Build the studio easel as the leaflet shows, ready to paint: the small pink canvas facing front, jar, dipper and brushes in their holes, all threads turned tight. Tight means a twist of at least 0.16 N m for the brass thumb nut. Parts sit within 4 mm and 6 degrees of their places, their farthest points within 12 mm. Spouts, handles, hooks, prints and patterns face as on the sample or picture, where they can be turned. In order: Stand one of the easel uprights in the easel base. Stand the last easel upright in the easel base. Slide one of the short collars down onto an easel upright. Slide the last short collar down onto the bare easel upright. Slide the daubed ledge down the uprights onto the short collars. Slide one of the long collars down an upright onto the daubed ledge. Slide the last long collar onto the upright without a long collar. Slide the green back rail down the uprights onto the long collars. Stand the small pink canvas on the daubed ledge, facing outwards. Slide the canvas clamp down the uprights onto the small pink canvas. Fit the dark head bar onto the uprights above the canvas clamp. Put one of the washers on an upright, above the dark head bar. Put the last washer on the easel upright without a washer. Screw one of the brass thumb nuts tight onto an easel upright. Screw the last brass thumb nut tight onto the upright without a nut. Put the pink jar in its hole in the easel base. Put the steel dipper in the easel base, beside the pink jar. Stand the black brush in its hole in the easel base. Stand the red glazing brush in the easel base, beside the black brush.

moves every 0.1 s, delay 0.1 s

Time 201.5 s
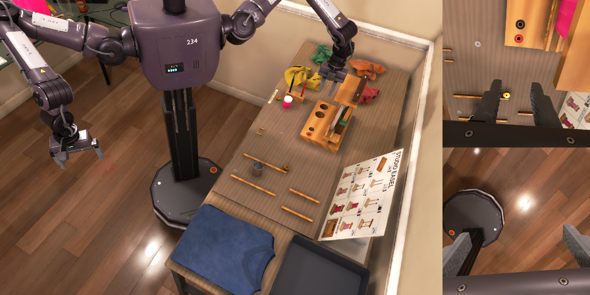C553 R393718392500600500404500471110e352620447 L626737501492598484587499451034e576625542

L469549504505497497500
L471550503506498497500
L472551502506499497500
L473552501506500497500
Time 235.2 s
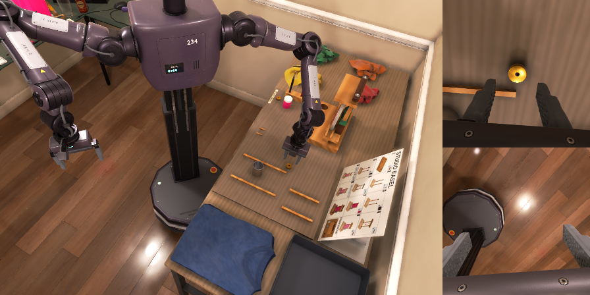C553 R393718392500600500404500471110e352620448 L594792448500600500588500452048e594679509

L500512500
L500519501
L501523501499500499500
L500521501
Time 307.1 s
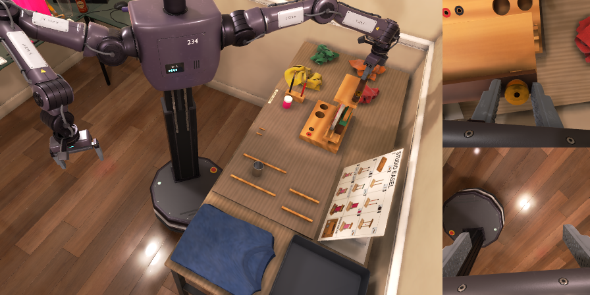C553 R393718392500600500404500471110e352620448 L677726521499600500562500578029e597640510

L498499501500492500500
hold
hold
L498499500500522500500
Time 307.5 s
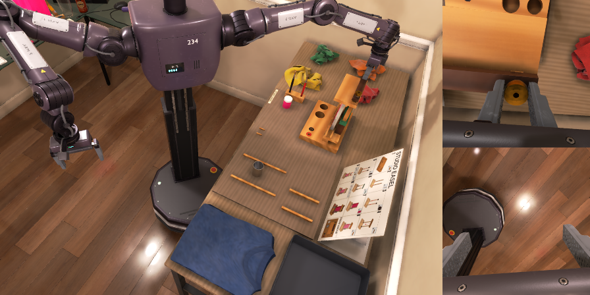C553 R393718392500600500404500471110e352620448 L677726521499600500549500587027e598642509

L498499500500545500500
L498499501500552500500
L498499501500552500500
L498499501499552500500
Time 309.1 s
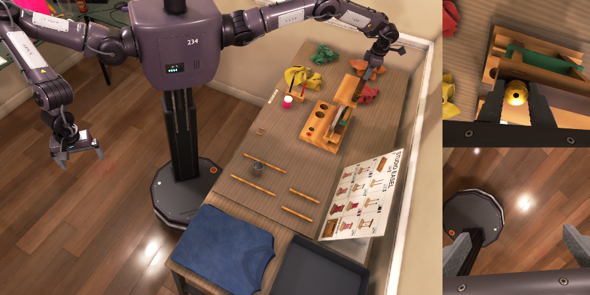C553 R393718392500600500404500471110e352620448 L677726521500600501459501409027e596635507

L499499500499552500500
L498499501499552500500
L498499501499552500500
L498499501499552501500
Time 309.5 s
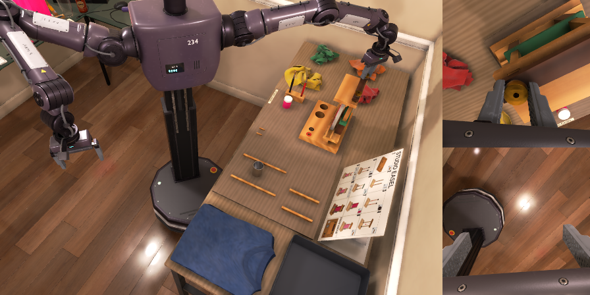C553 R393718392500600500404500471110e352620448 L677726521500600501406500466027e597640507

L498499500499552501500
L498499500500551500500
L498499501500552500500
L498499501499552500500
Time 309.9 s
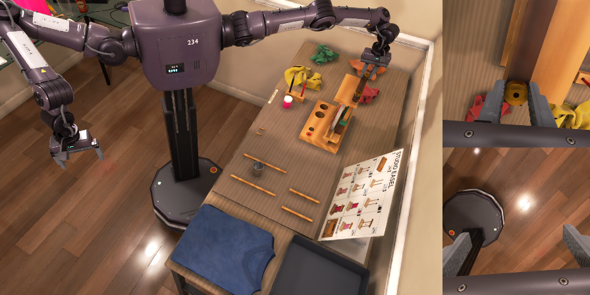C553 R393717392500600500404500471110e352620448 L677726521500600500410500544027e598647510

L498499501500548500500
L498499501500529500500
L499499501500510500500
L499499500
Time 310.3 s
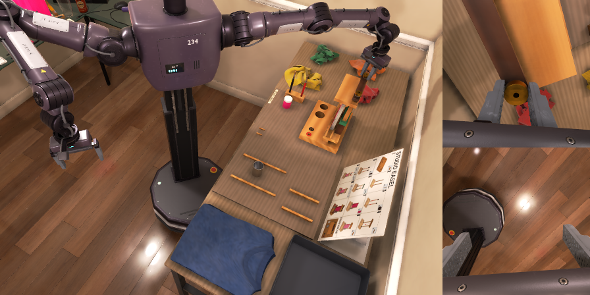C553 R393718392500600500404500471110e352620448 L677726521500600500447500585027e598652513

hold
L498499501500499500510
L498499501500499500509
L498499501500500500500
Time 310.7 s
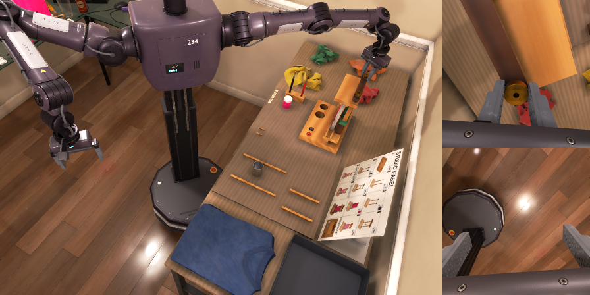C553 R393718392500600500404500471110e352620448 L677726521500600500447500585027e598652513

hold
L498499501500496500500
L498499500500478500500
L499498500500458500500
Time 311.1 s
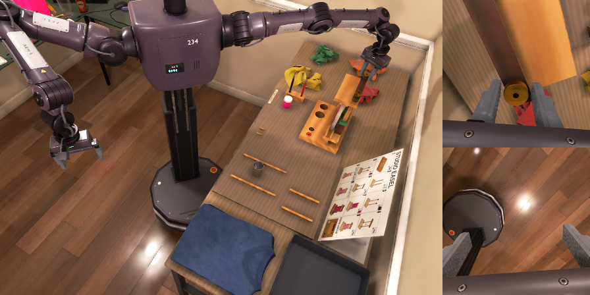C553 R393718392500600500404500471110e352620448 L677726521499600500442499581036e598652513

L499498500500449499500
L498499501500448499500
L498498501500448500500
L498498501500448500500
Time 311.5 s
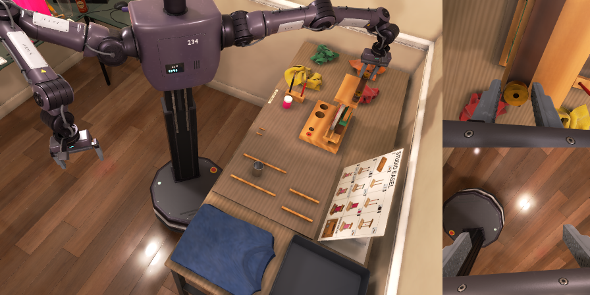C553 R393718392500600500404500471110e352620448 L677726521500600500402500518036e598647510

L498499501500448500500
L499499501500448500500
L499499501501448500500
L498498500501448500500
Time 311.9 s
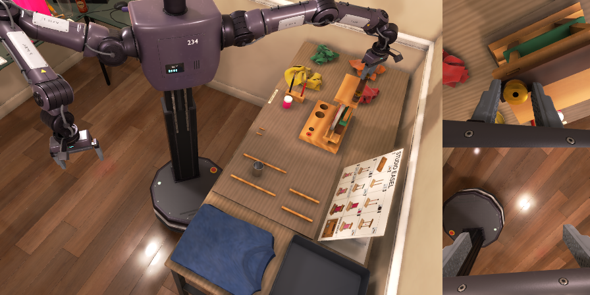C553 R393718392500600500404500471110e352620448 L677726521499600500419499441036e597641508

L498498500500448499500
L498499501500448499500
L499499501501448500500
L499498501501448500500
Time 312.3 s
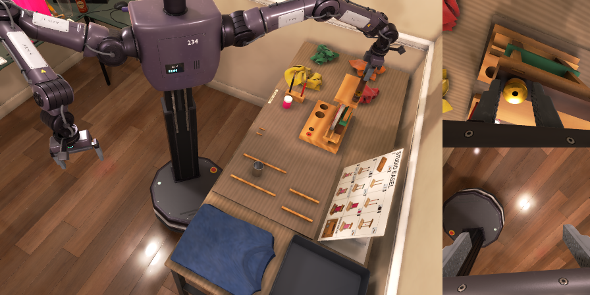C553 R393718392500600500404500471110e352620448 L677726521500600500486500401036e596635507

L499499501500448500500
L499499501500449500500
L498499501501448500500
L498498501501448500500
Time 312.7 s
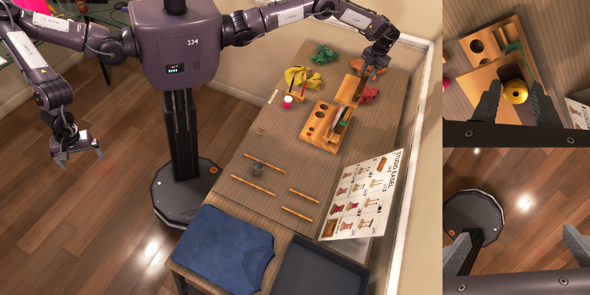C553 R393718392500600500404500471110e352620448 L678726521499600500562500421036e596634508

L498499501501448500500
L498499501500449500500
L498499501500448500500
L499498501501448500500
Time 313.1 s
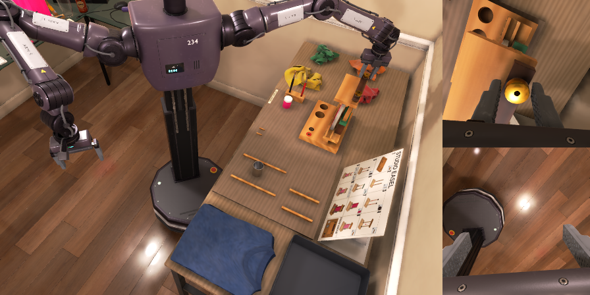C553 R393718392500600500404500471110e352620448 L677726521499600500599501490036e596636510

L498499502501448500500e502506499
L498499501500449500464
L498499501500448500500
L497499501500452500500
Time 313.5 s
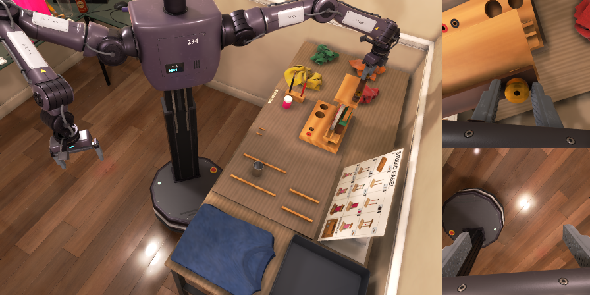C553 R393718392500600500404500471110e352620448 L678726521500600500576501565036e597639510

L498498501500471500500
L498499501500490500500
hold
hold
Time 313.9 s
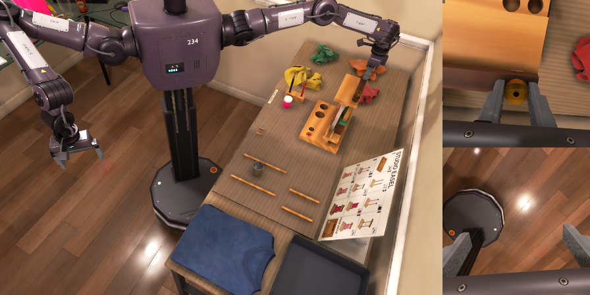C553 R393718392500600500404500471110e352620448 L678726521500600500548500588027e598642509

L498499500500523500500
L498499500500545500500
L498499501500552500500
L498499501500552500500
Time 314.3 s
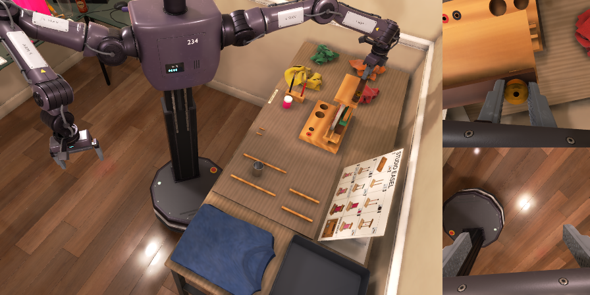C553 R393718392500600500404500471110e352620448 L677726521500600500581500559027e597640509

L498499501500552500500
L498499501500552500500
L498499500500552500500
L498499500499552500500
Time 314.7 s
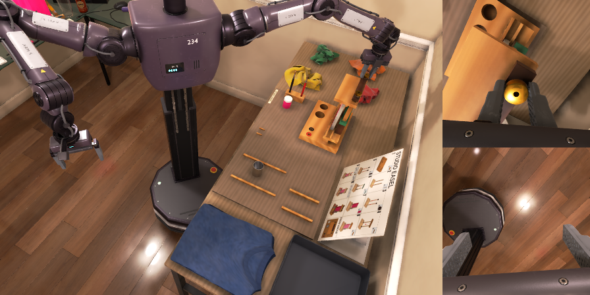C553 R393718392500600500404500471110e352620447 L677726521500600501598500483027e596636510

L498499501499552500500
L499499501500552500500
L499499501500552500500
L499499500500552500500
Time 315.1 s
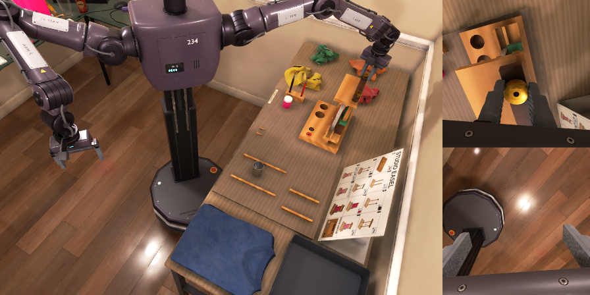C553 R393718392500600500404500471110e352620447 L677726521500600500556501417027e596634508

L498499500499552500500
L498499501499552500500
L499499501499552500500
L499499500499552500500e503512499
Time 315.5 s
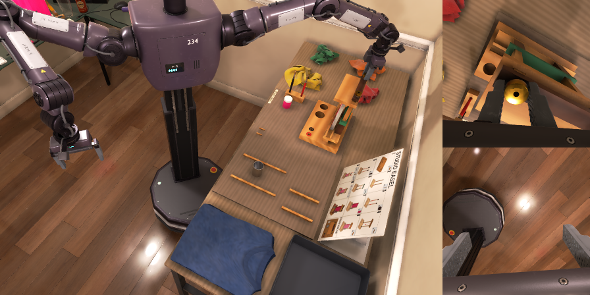C553 R393718392500600500404500471110e352620447 L677726521500600501479500402027e596634507

L498499500499552500500
L498500500499552500500
L498500500499552500500
L498500500499552500500
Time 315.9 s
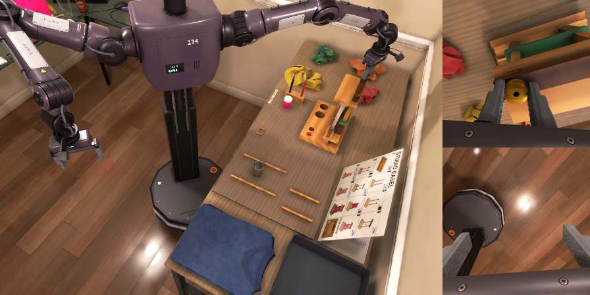C553 R393718392500600500404500471110e352620448 L678726521500600501415500448027e597639507

L498500500500552501500
L498500500500552501500
L498500501499552500500
L498500501499552500500
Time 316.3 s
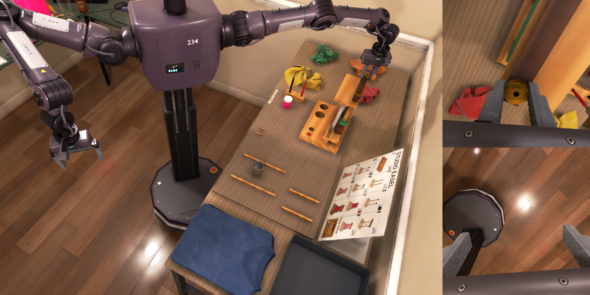C553 R393718392500600500404500471110e352620448 L678726521500600501403500525027e598645509

L498500500500552501500
L498500501500548500500
L498500501499529500500
L498500501500510500500
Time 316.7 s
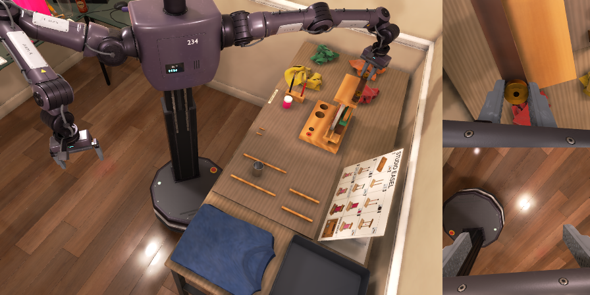C553 R393718392500600500404500471110e352620448 L677726521500600500445500583027e598652512

L498500500500501500500
hold
L499500501500499500510
hold
hold
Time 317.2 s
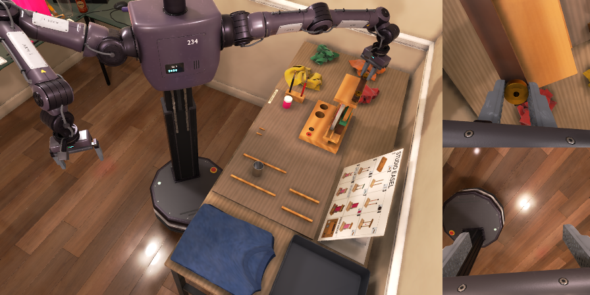C553 R393718392500600500404500471110e352620448 L677726521500600500448500586027e598652513

hold
hold
hold
L498498500500496500500
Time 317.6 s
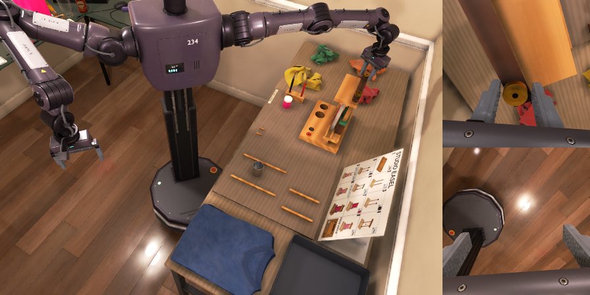C553 R393718392500600500404500471110e352620448 L677727521500600500448500585037e598652513

L498498500500478500500
L498498500500458500500
L498498500500449500500
L499499501500448500500
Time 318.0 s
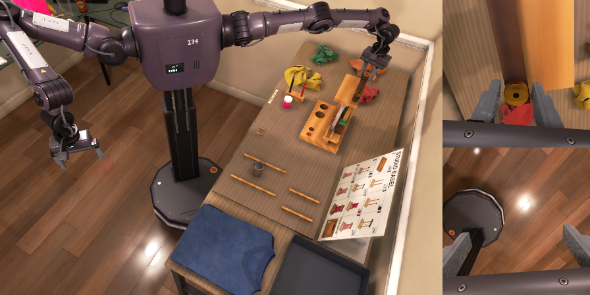C553 R393718392500600500404500471110e352620448 L677726521499600500423499563037e598651512

L499499501500448499500
L498498501500448499500
L498498501500448500500
L498499501500448500500
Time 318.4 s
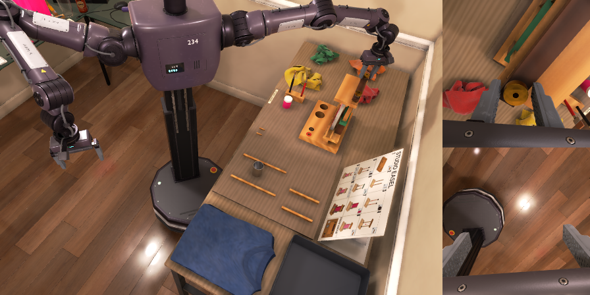C553 R393718392500600500404500471110e352620448 L677726521500600500401500489037e598644508

L499499500501448500500
L499498501501448500500
L498498501500449500500
L498499501500449499500
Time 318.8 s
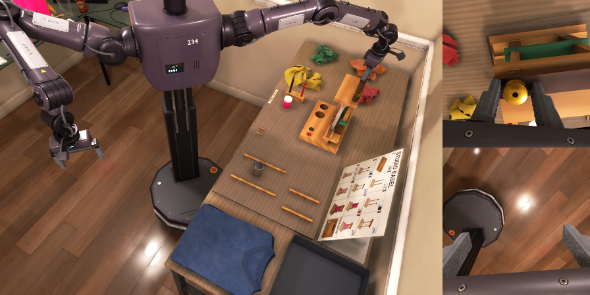C553 R393718392500600500404500471110e352620448 L677726521499600500440500420037e597638507

L499499501501448499500
L499499501501448500500
L498498500500449500500
L498498500500448500500
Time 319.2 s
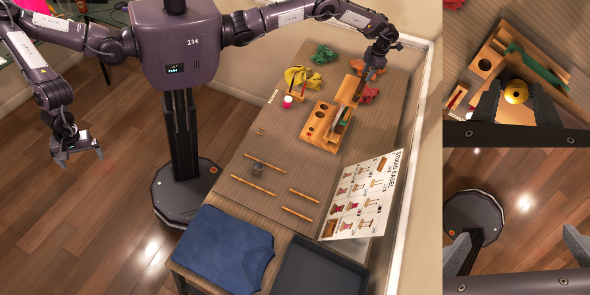C553 R393718392500600500404500471110e352620448 L677727521500600500515500401037e596635507

L499499501501448500500
L499500501501449500500
L498499501500448500500
L498498501500448500500
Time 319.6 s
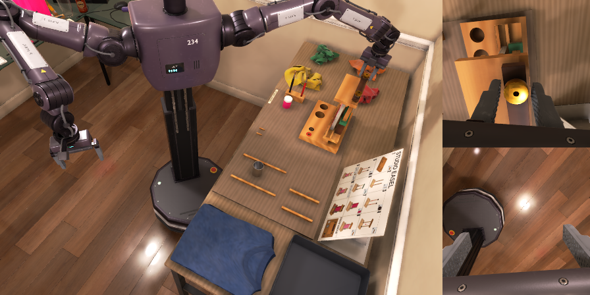C553 R393718392500600500404500471110e352620448 L678727521500600500582501442037e596635509

L498499501501449500500
L498499501501449500500
L498499501500448500500
L498499502500448500463e502508499
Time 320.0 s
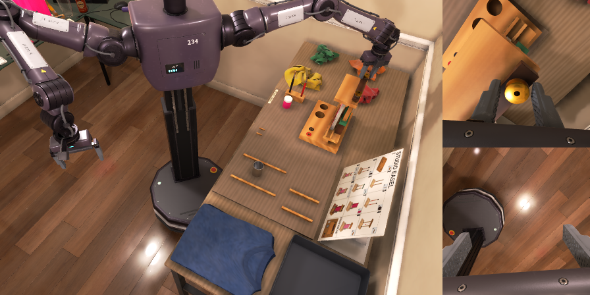C553 R393718392500600500404500471110e352620448 L677726520499600500598500518037e597638510

L498499502500449500500
L498499501500452500500
L498499501500470500500
L498498501500490500500
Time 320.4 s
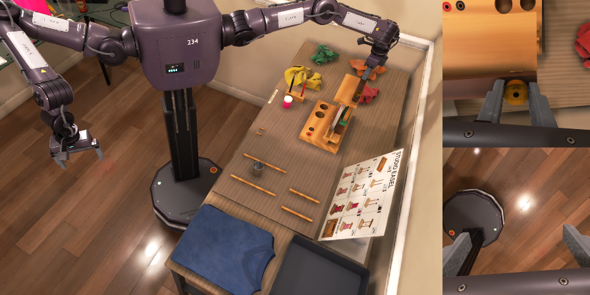C553 R393718392500600500404500471110e352620448 L678727521500600500557500582027e597642509

hold
hold
hold
L498498500
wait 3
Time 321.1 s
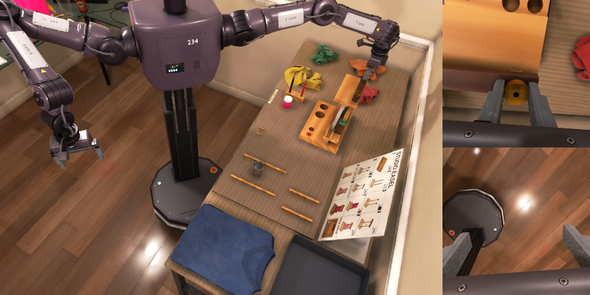C553 R393718392500600500404500471110e352620448 L678726521500600500549500587027e598642509

L498498500500523500500
L498498500500545500500
L498498501500552500500
L498498501500552500500
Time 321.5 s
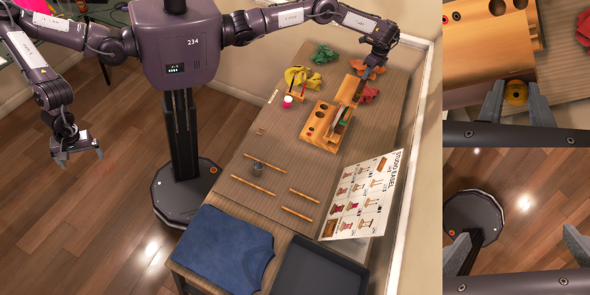C553 R393718392500600500404500471110e352620448 L678726521499600500582500558027e597640509

L498498501500552500500
L498498501499552500500
L498498500499552500500
L498498500500552500500
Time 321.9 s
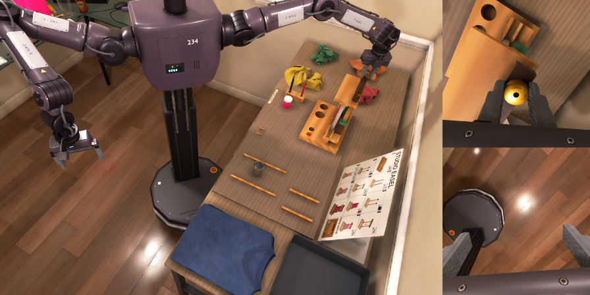C553 R393718392500600500404500471110e352620448 L678727521499600500598501481027e596637509

L498498501500552500500
L498498501499552500500
L498498501499552500500
L498498500499552500500
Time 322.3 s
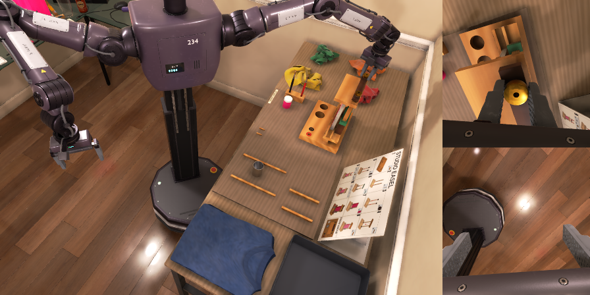C553 R393718392500600500404500471110e352620448 L678727521499600500554501416027e596634508

L499498500499552500500
L499498500499552500500
L499498500499551499500
L498498500499552499500e503511499
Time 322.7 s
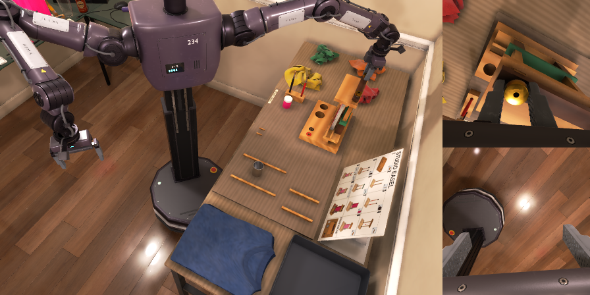C553 R393718392500600500404500471110e352620448 L678727521499600501477500403027e596635507

L498498501499552500500
L498499501499552500500
L498499500500552500500
L498498501500552500500
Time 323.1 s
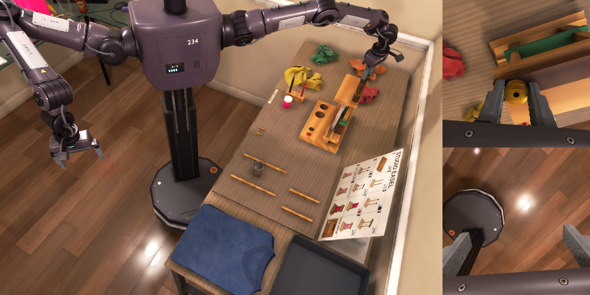C553 R393718392500600500404500471110e352620448 L678727521500600500414500449027e598640507

L498498501499552500500
L498499500499552500500
L498499500500552500500
L498499501500552500500
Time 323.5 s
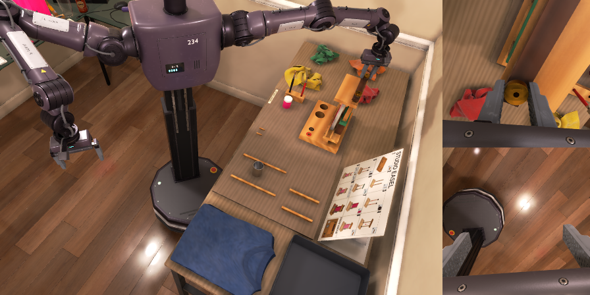C553 R393718392500600500404500471110e352620448 L678727521500600500404500527027e598647510

L498499501500552500500
L498499501500548500500
L498498501500530500500
hold
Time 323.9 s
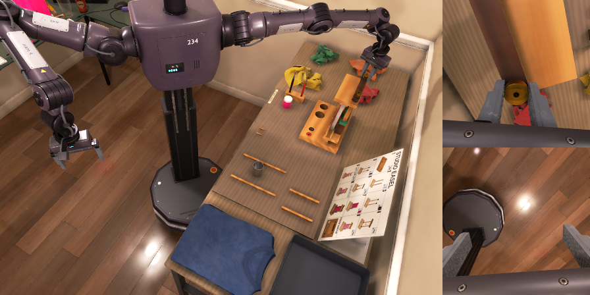C553 R393718392500600500404500471110e352620448 L678727521500600500446500584027e598652513

hold
L498498500
L498498500500500500510
L498498501500500500509
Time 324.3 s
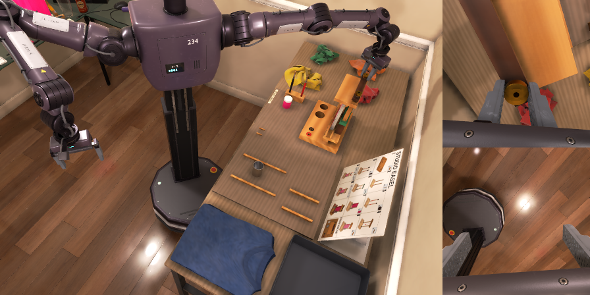C553 R393718392500600500404500471110e352620448 L678727521500600500449499586027e598653513

hold
hold
L498499501500496500500
L498499500500477500500
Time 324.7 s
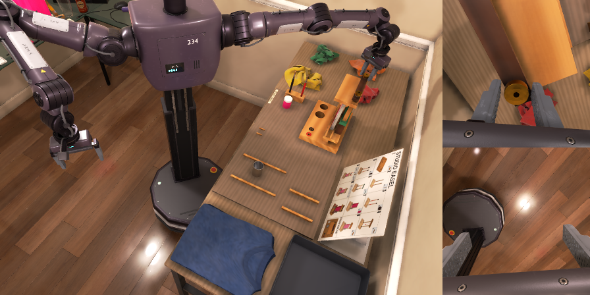C553 R393718392500600500404500471110e352620448 L678726521500600500448499586036e598653513

L498499500500457500500
L498499500500448500500
L499499500500446499500
L499498501500446499500
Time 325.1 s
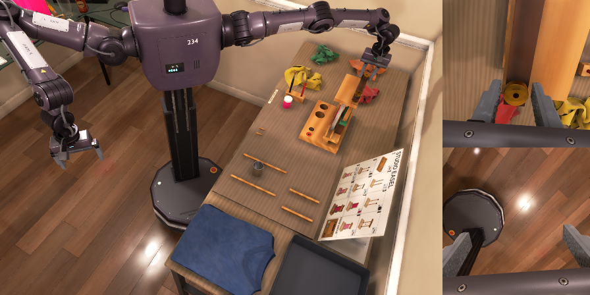C553 R393718392500600500404500471110e352620448 L678727520499600500407499537036e598650512

L498498501500446500500
L498499501500446500500
L498499501501446500500
L498498501501446500500
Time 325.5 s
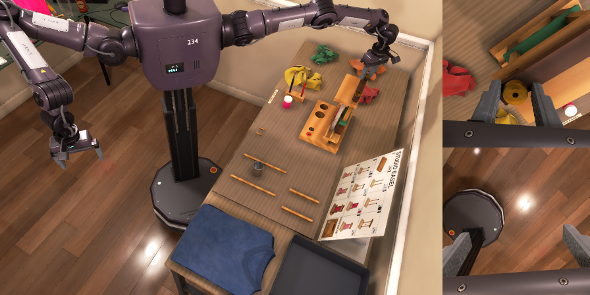C553 R393718392500600500404500471110e352620448 L678727521499600500410499456036e598644509

L498498501500446499500
L499499501500446499500
L499499501501447500500
L499498500501447500500
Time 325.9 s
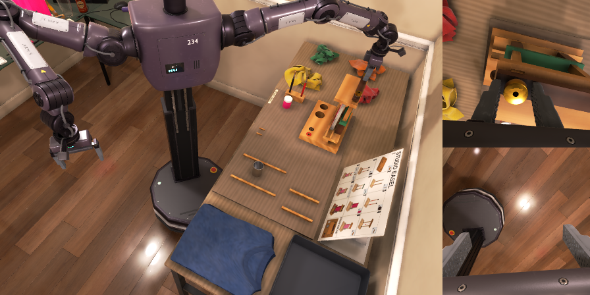C553 R393718392500600500404500471110e352620448 L677727521499600500473500404036e597637507

L499498500500446499500
L498499501500446500500
L498499501500446500500
L498499501501447500500
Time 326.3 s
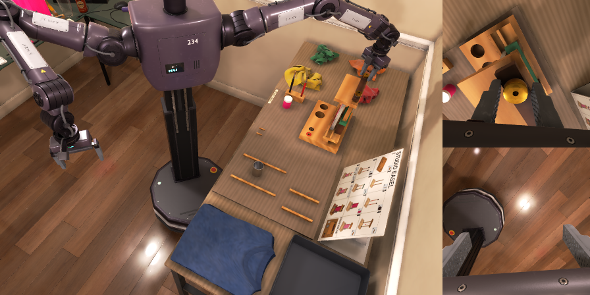C553 R393718392500600500404500471110e352620448 L678727521499600500553500415036e596635508

L498498501501447500500
L499498501501446500500
L499499501500446500464
L498500501500446500500
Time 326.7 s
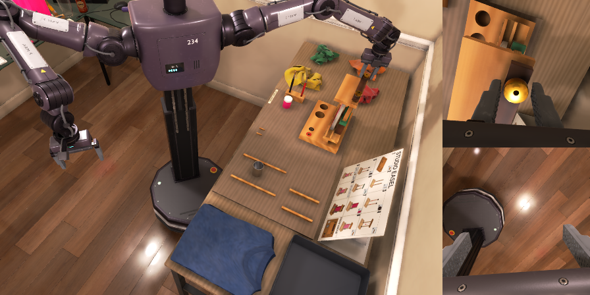C553 R393718392500600500404500471110e352620448 L678726520500600500598500481036e596635509

L498499501501450500500
L498499502501470500500
L498499501500490500500
hold
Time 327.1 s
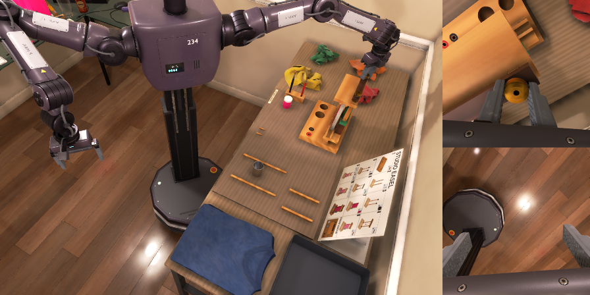C553 R393718392500600500404500471110e352620448 L678727520500600500592500539027e597638509

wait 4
L498500501
hold
hold
L498500502500522500500
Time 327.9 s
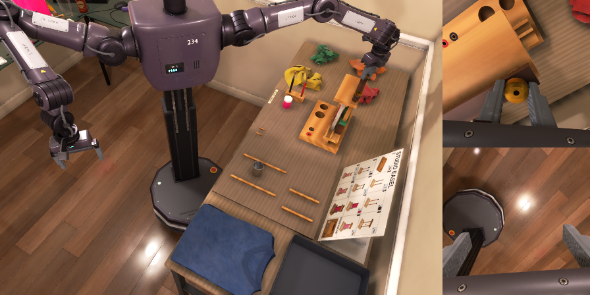C553 R393718392500600500404500471110e352620448 L678727521500600500592500539027e597639509

L498500502500544500500
L498500501500551500500
L498500501500553500500
L498500502499552500500
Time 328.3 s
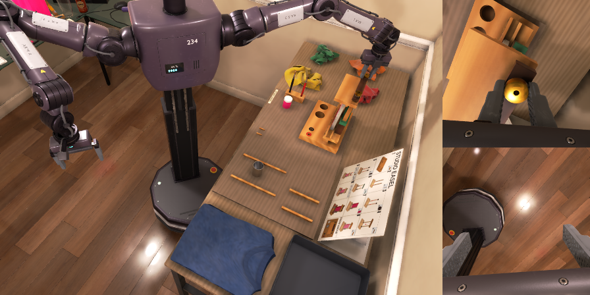C553 R393718392500600500404500471110e352620448 L677727521500600500597501478027e596636509

L499500502499552500500
L499500502500552500500
L499500501500548500500
L499500501500529500500
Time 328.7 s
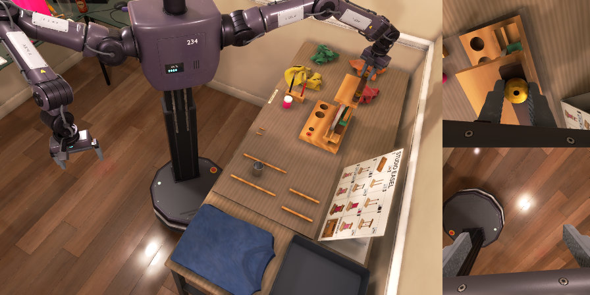C553 R393718392500600500404500471110e352620448 L677727521499600500552500415027e596635508

L499500501500509500500
hold
hold
L499500501500509500500
